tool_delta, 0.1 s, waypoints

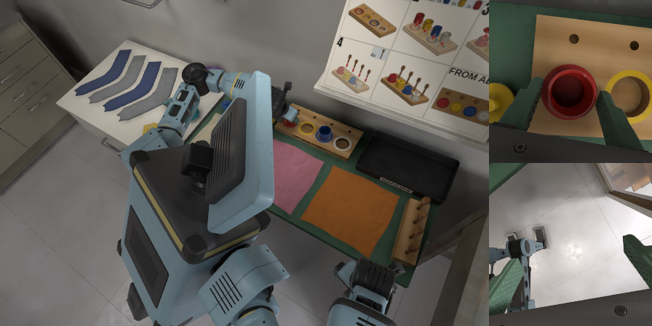R 165 878 98, 0 100 0, 59 0 -81, 110. L 46 957 763, 28 90 33, 74 1 -67, 59. Base. Camera 1813, -13 85 50, 99 15 0

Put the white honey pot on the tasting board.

L514500469 B500500500
